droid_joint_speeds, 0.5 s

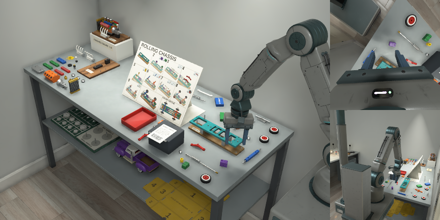R joints 9 31 4 120 6 33 36, 479 -21 128, -5 10 -99, 73 69 3, 58. Torso joints 580. Base. Camera -196 1053 1134, 58 -58 -57, -71 -71 0

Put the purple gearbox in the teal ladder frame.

[-0.16, 0.33, -0.08, -0.20, 0.20, -0.09, 0.41, 0.47, 0.000, 0.000, 0.000, 0.000]
